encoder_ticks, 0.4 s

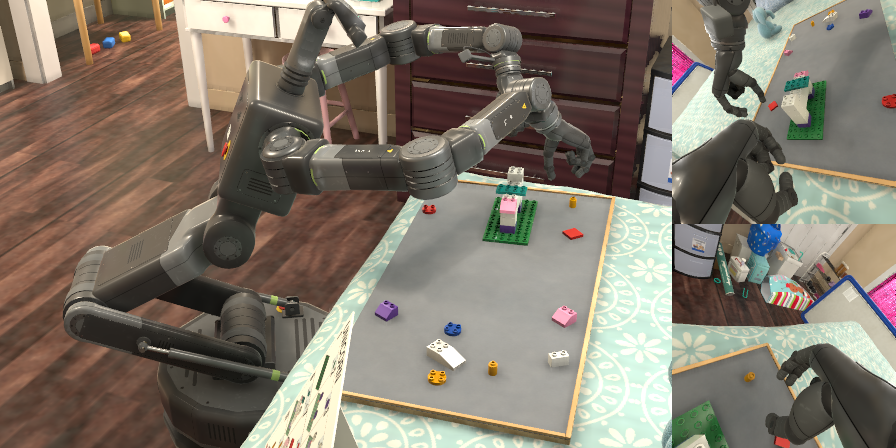R joints 128 39 -91 81 79 -69 35, 722 -197 122, -1 -1 -100, 99 17 -1, 43, tips 15 17 124, 24 76 125, 6 76 125, -10 40 66, -22 39 59. L joints 126 19 -87 68 119 -70 -28, 640 -9 134, -8 -2 -100, -22 97 0, 3, tips 18 -34 106, 18 -61 108, 7 -43 74, -10 -40 66, -22 -39 60. Torso joints 49. Base. Camera 147 -1902 1000, 4 87 -49, 100 -7 -5
3510,2492,1011,2968,2947,1267,2444,43,15,17,124,24,76,125,6,76,125,-10,40,66,-22,39,59,3486,2267,1061,2816,3400,1252,1729,3,18,-34,106,18,-61,108,7,-43,74,-10,-40,66,-22,-39,60,49,0,0,2048

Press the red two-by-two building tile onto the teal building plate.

3468,2490,1015,2912,2981,1330,2320,44,14,17,124,24,76,125,6,76,125,-10,40,66,-21,39,59,3488,2268,1062,2818,3401,1251,1731,3,18,-34,106,19,-60,107,7,-43,74,-10,-40,66,-22,-39,59,49,0,0,2048
